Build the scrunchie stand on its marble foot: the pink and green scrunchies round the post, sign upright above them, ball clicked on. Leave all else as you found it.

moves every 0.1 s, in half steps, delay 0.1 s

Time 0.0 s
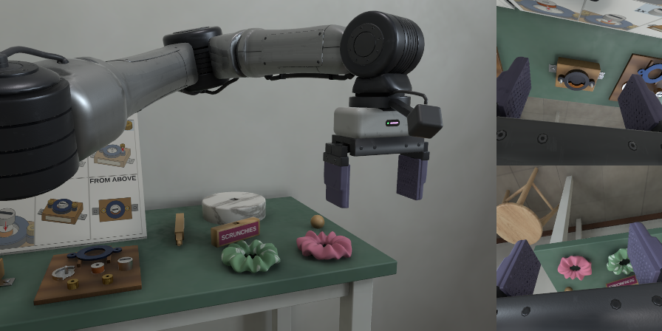C511 R539537373500600500404500471094e478489428 L373533426500600500596500530094e299499394

hold
R500496500 L500496500
R500486500e500486500 L500486500e500486500
R500472500e500470500 L500472500e500472500
R500460500e500458500 L500458500e500458500
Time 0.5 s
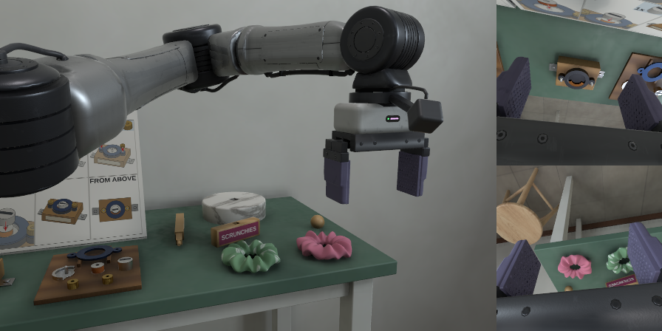C511 R539535373500600500404500471094e478488428 L373531425500600500596500530094e299498394

R500450500e500454500 L500450500e500454500
R500446500e500452500 L500446500e500450500
R500448500e500452500 L500448500e500450500
R500452500e500452500 L500452500e500452500
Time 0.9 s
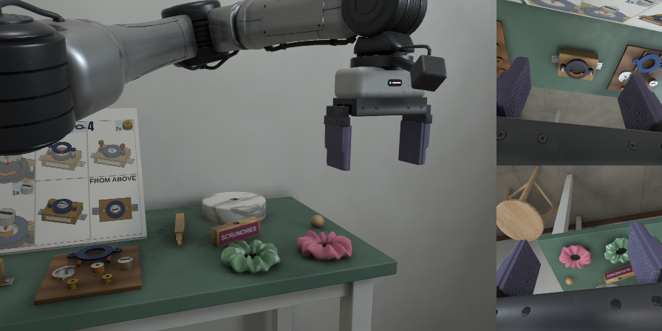C511 R539525373500600500404500471094e478479428 L373520425500600500595500530094e299489394

R500452500e500452500 L500452500e500452500
R500452500e500452500 L500452500e500452500
R500452500e500452500 L500452500e500452500
R502454501e500452500 L500454500e500454500
